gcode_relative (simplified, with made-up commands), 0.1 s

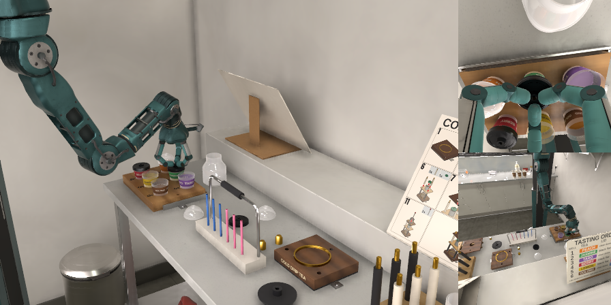R 413 309 72, 0 0 -100, -27 -96 0, 13, tips 0 -16 135, 13 7 134, -13 7 134. Base. Camera 368 -1299 736, 13 92 -36, 99 -15 -3

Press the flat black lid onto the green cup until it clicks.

G91 G1 X9.3 Y-9.1 Z2.9 A-0.1 B0.0 C0.9 S20.6
